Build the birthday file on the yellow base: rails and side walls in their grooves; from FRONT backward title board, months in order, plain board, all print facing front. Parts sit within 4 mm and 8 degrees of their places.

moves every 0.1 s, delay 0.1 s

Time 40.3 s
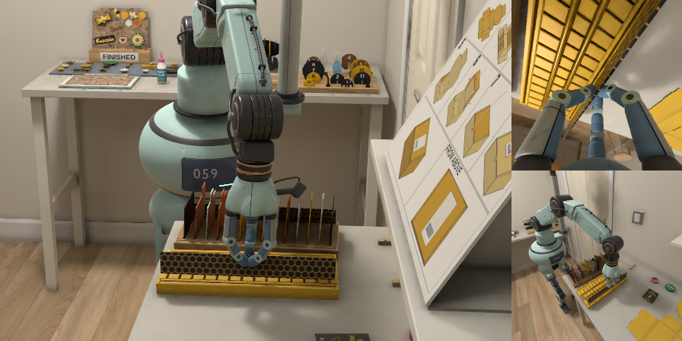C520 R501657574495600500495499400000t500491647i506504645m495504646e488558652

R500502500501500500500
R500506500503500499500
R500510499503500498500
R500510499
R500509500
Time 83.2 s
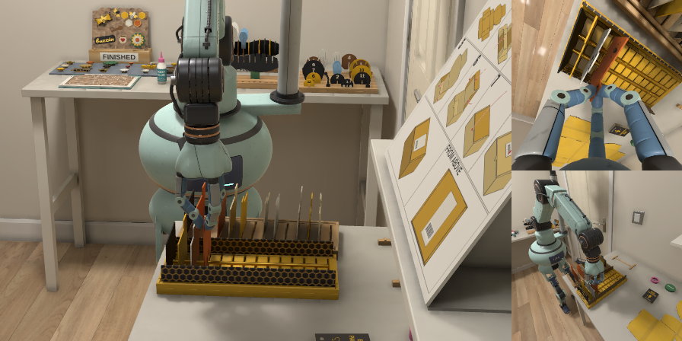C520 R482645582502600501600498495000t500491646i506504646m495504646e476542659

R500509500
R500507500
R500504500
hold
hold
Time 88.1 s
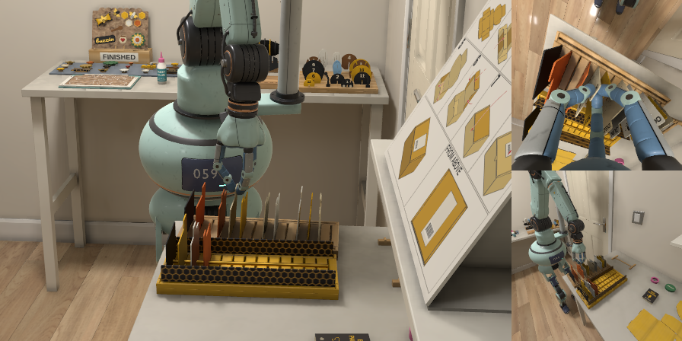C520 R494649641494600500599506490003t500489647i508505647m493505648e483514688

Rt500518492i481489487m517490487
Rt500518491i480488486m519488485
R500495500m519487485
R501488500
R500479495m518487486
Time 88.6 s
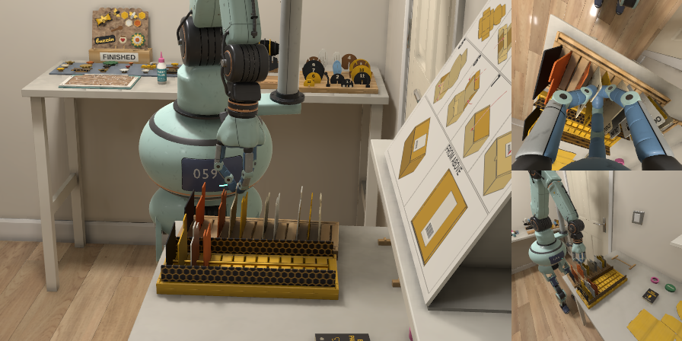C520 R494648641494600500599506490000t500492646i506505646m495505646e483513690

R499471485501499499500
R497474472
R493486459500499499500
R491496451499498498500
R491500449499498498500
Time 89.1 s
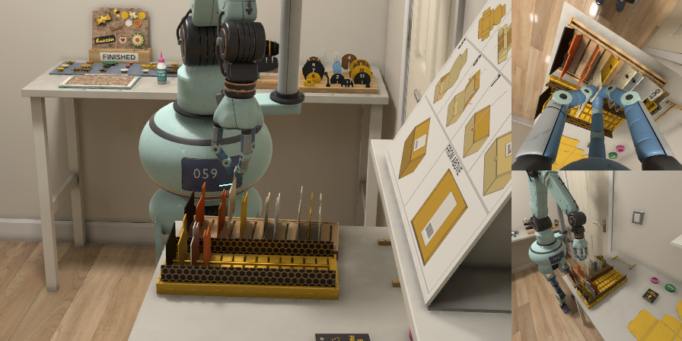C520 R492637627496600501600504492000t500492647i506505646m495505646e481515687

R491500449499499498500
R491500451499499498500
R493501459
R495503472499499499500
R498503485
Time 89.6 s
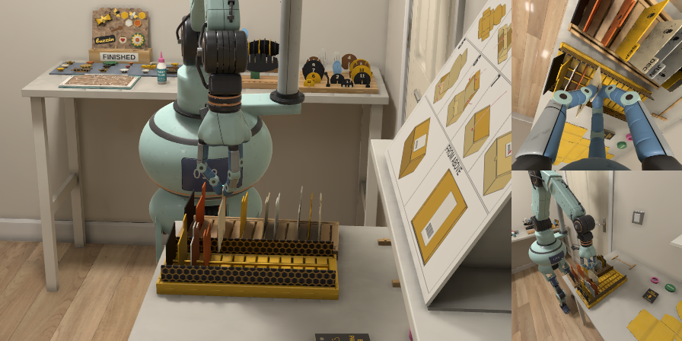C520 R488637602499600500600501494000t500492646i506505646m495505646e479526673

R499502495
hold
hold
hold
R500507500
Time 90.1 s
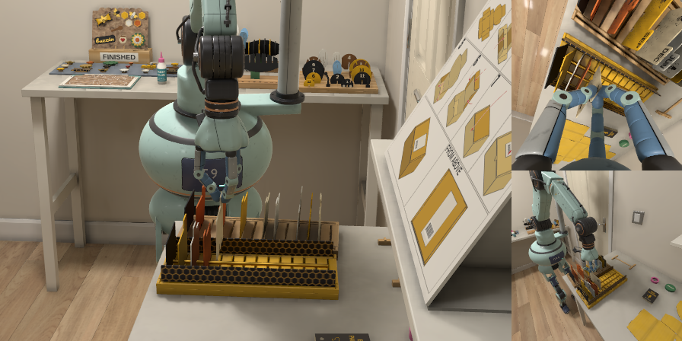C520 R488638599500600500600500495000t500492646i506505646m495505646e479526672

R499515499499500501500t500517490m518488487
R499520499
R500519500
R500516500
R500511500
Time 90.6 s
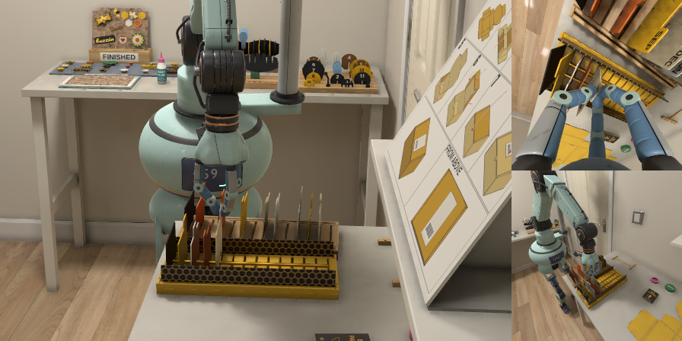C520 R488645599499600499600501495000t500493646i506505646m494505646e480529669

R500508500
R500507501
R500504500
hold
R500501500
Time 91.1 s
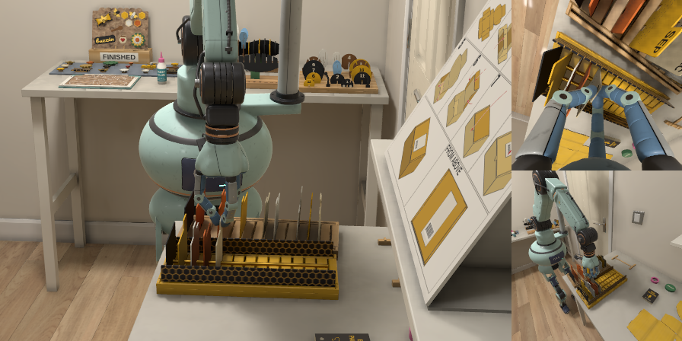C520 R488649599499600499600501495000t500493646i506505646m495505646e480531667

hold
Rt500513493i486491491m513491491
Rt500505497i495497497m505497497
Rt500499500i501500500m499500500
Rt500497500i503501500m497501500
Rt500495500i504502500m496502500
Rt500494500i505502500m495502500
Rt500495500i505501500m495501500
R500500500t500498500
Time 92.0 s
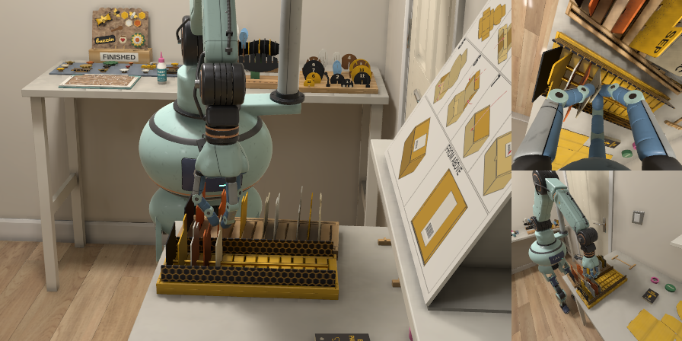C520 R488650599499600499600501495011t500486647i511508646m490508646e480531667

R500499500
R500492500
R502484501
R512483508
R524486516
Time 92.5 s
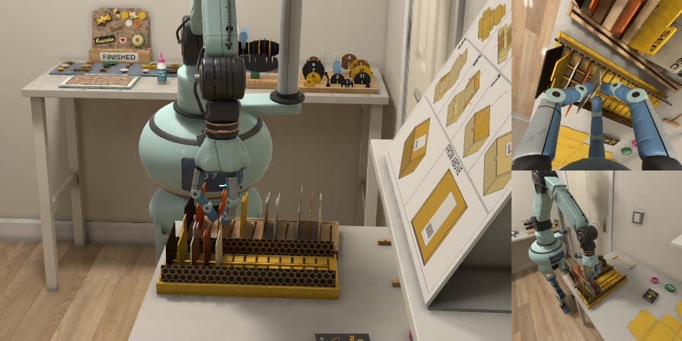C520 R488645600499600499600501495014t500485647i513508646m487508646e480528670

R534491522501501501500
R539497526
R541500527501501501500
R540500527501501501500
R540500527501501501500
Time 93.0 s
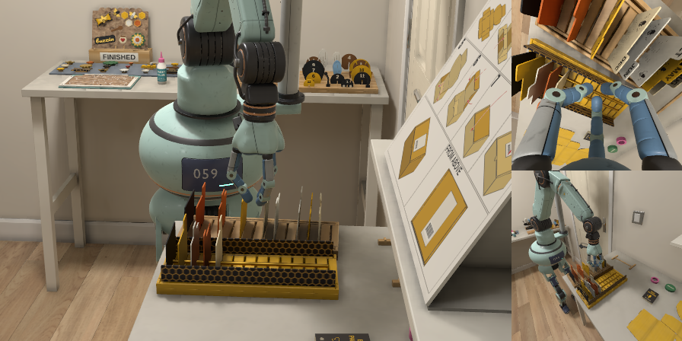C520 R506642612497600499600503493014t500485647i513508646m487508646e487524677

R540499527500501501500
R539500526500501501500
R536500523501501501500
R527502517501501500500
R516503511
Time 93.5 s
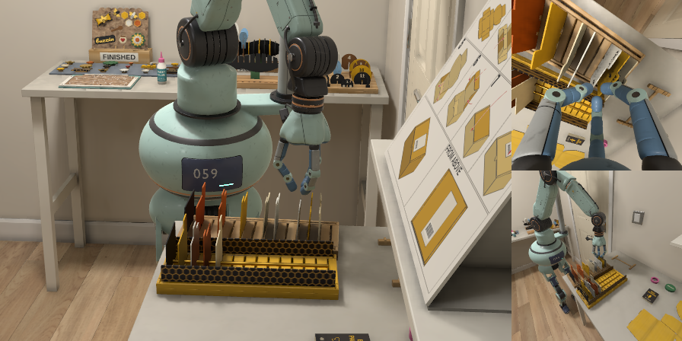C520 R526642626495600500599505491014t500485647i513508646m487508646e497521683

R507502505
hold
hold
hold
R499497500503501500500
R498494501507501499500
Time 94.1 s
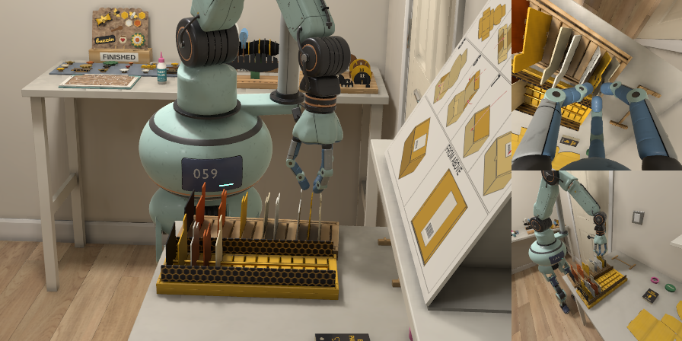C520 R531643630495600500599505491014t500485647i513508646m487508646e499521684

R496495502512500496500
R496498503516500495500
R496501503516500495500
R497502503515500496500
R498504502510500497500
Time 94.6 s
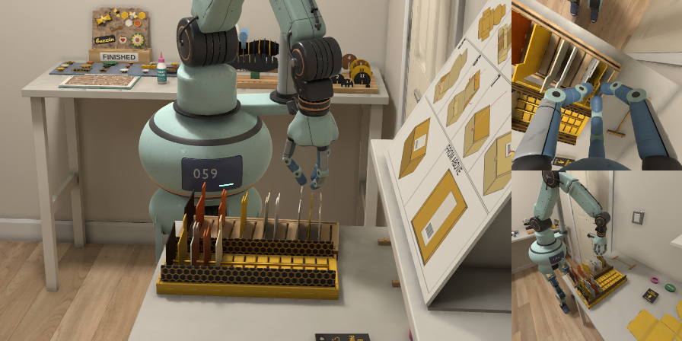C520 R529641631501598522600502491014t500485647i513508646m487508646e497525678

R499507501
R499508501
R500508500
R500505500
R500502500
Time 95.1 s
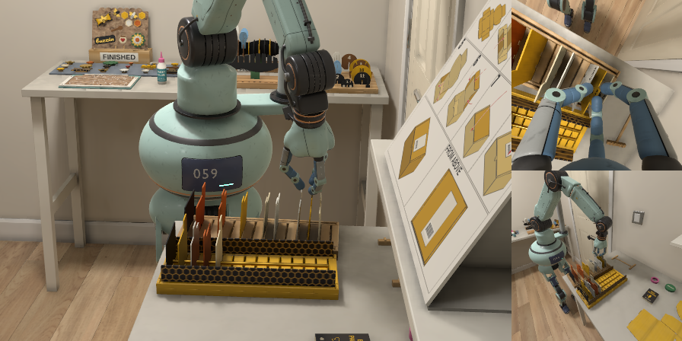C520 R529645632503595531600500491014t500485647i513508646m487508646e497530674

R499501500
R498501500m499500501
R496501501
R495500501
R494500501
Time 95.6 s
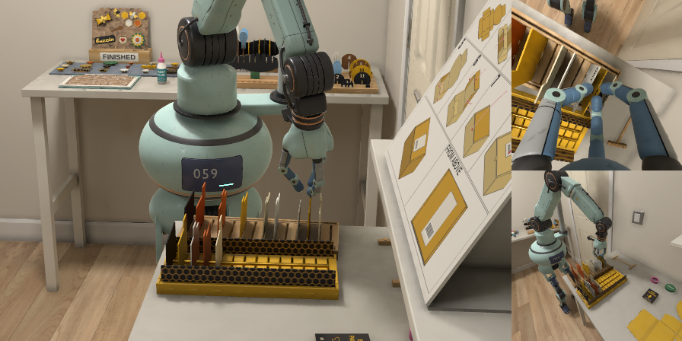C520 R528645632503595530600500491013t500485647i513508646m488507646e497529674

R495501500m498501501
R497501500
hold
R500499500m497501502
R500497500
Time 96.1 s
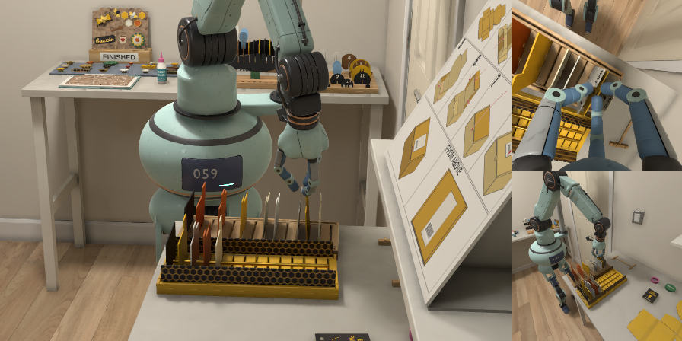C520 R526645632503595530600500491013t500485647i513508646m488507646e496529674

R500491500
R501487500498500500500m499500500
R502489498492500500500m501500499
R504495497486501499500
R505499497483501499500
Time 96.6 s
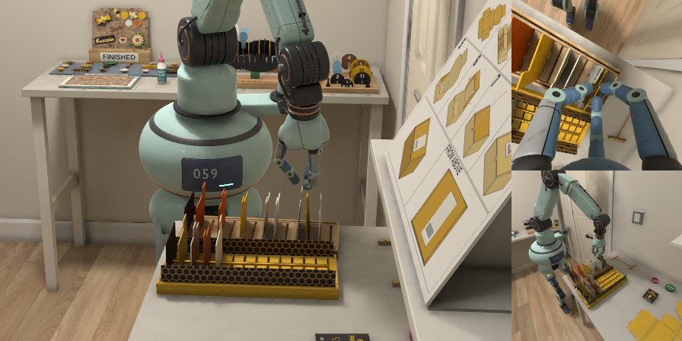C520 R526641631503597523600499491015t500485647i513508646m486508647e495523679

R504501497483500499500
R503505497487500500500
R502508498492500500500
R502507499
hold
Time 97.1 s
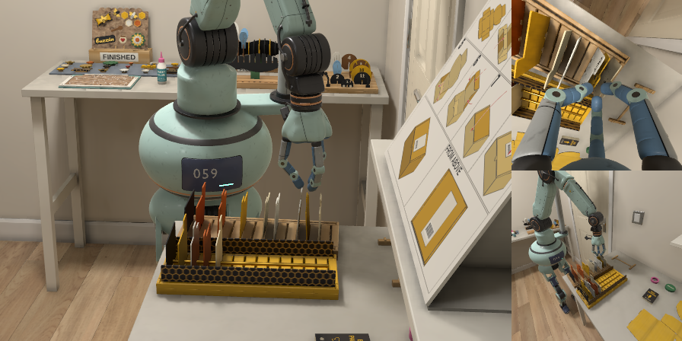C520 R528643630505600500599495491015t500485647i513508646m487508647e495519684

hold
hold
R500506500499501499500
R500512500
R500513500
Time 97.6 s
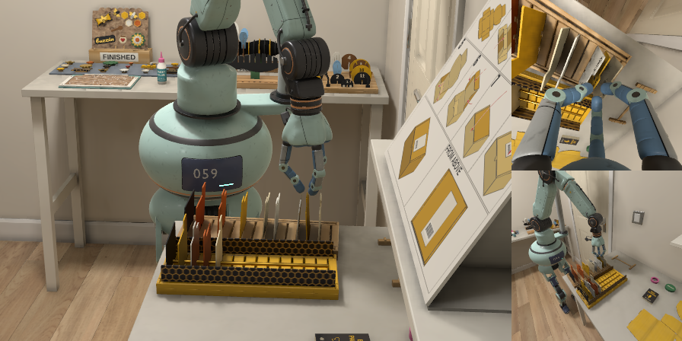C520 R528646630506600499599494490014t500485647i513508646m487508647e495520683

R500511500
R500507500
hold
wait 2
Rt500505500i496498500m505497500
hold
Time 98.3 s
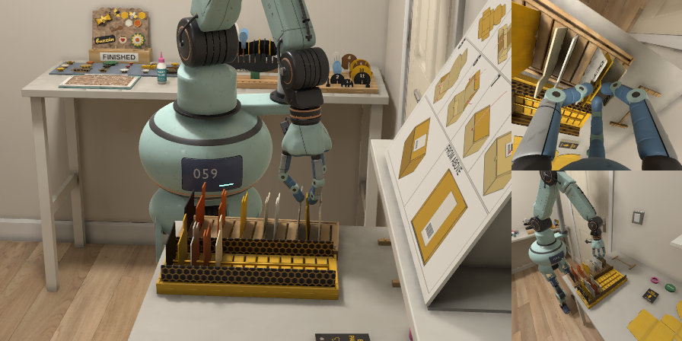C520 R528649630506600499599494490014t500485647i513508646m487508647e496522682

Rt500505500i496498500m505497500
Rt500505500i496498500m505497500
Rt500501500i496497500m505497499
Rt500501499i500499500m504497499
Rt500507496i493495495m508494494
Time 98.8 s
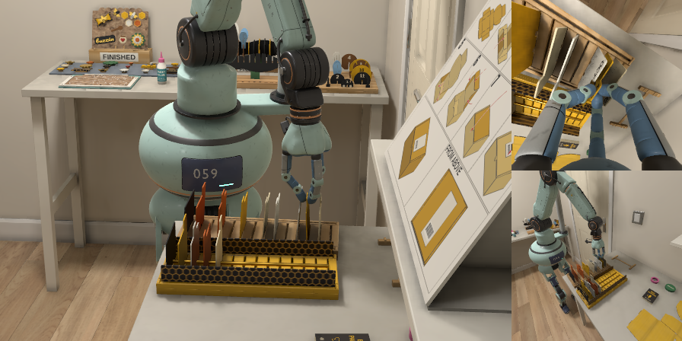C520 R528649630506600499599494490004t500490648i509506647m492505648e496522682

Rt500514492i486492490m514491489
Rt500518490i481489486m519488485
Ri483489488m517488487
R500495500
R500488500
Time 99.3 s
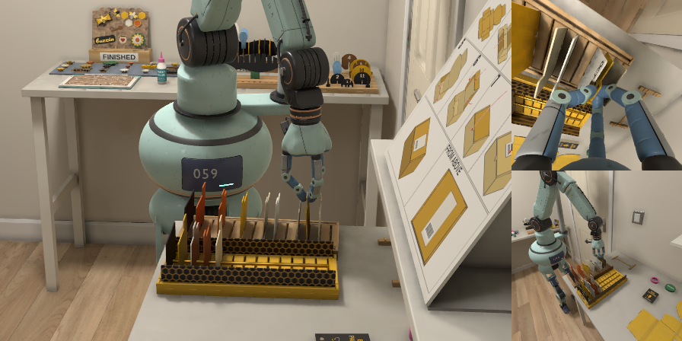C520 R528649630506600499599494490000t500492646i506504645m495504646e496522682

R499476500
R498464500
R497455501
R497450501
R493453496
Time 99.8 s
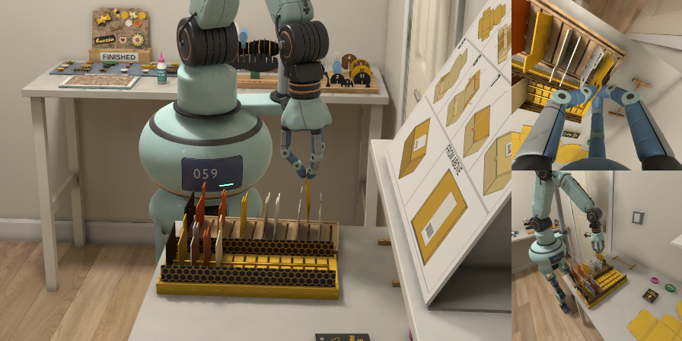C520 R528634630506600499599494490000t500492646i506504645m495504646e492515690

R486462486500499501500
R477474476i484489488m516487487
R470488467501499501500
R467498463501499502500
R466501461500499502500
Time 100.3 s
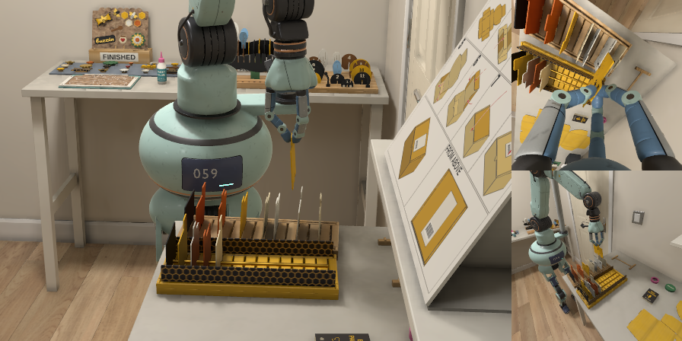C520 R518616620505600499600495492000t500492646i506504645m495504646e486512692

R466501461499498502500
R466502462499498502500
R468509464500499502500
R471519466500499502500i485488489m515486488
R477531473
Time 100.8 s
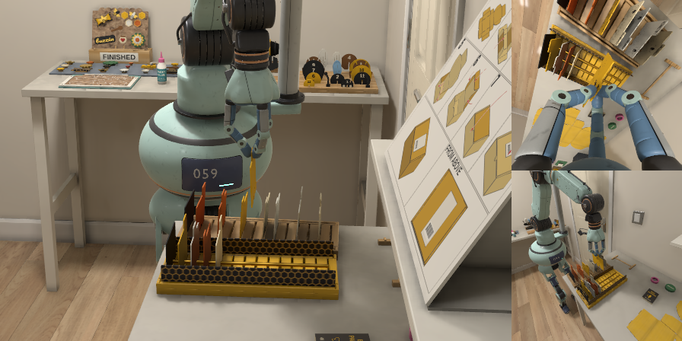C520 R500618599502600500600498494000t500492646i506504645m495504646e483521678

R485540483
R493539492499500501500
R498530498
R500518500
hold
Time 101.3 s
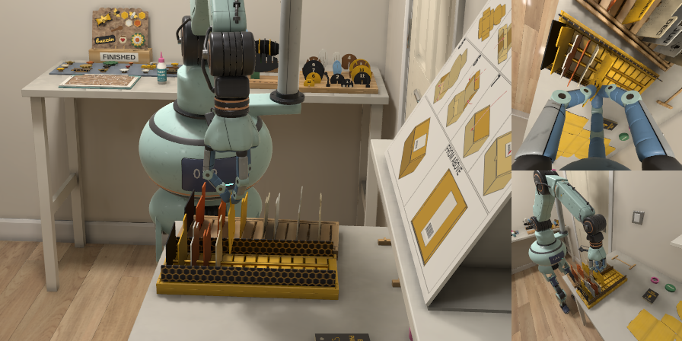C520 R493636590500600500600500495000t500492646i506504645m495504646e481532667

hold
hold
R501507500500500501500
R501514500499499502500
R500519500
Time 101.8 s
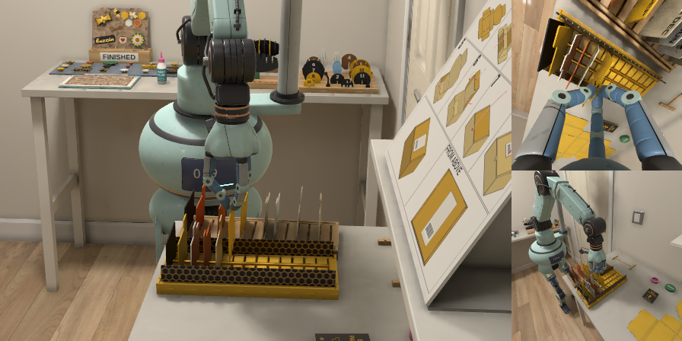C520 R493640590499600499600501495000t500492646i506504645m495504646e482534666

R500520501m514485488
R500516500
R500511500
R500508500
R500507500
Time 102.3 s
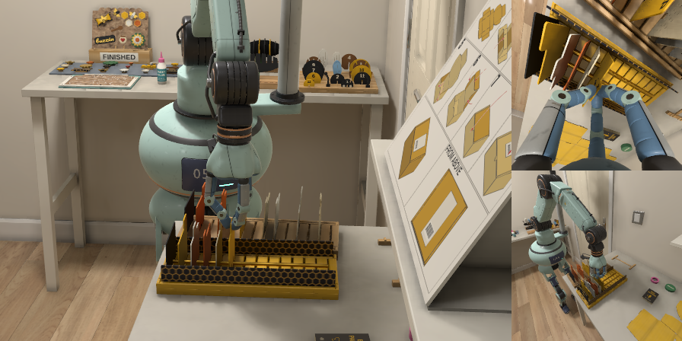C520 R493648590499600498600501496000t500491646i506504645m494504646e482536664

R500504500
Rt500517490i486488489
hold
hold
hold
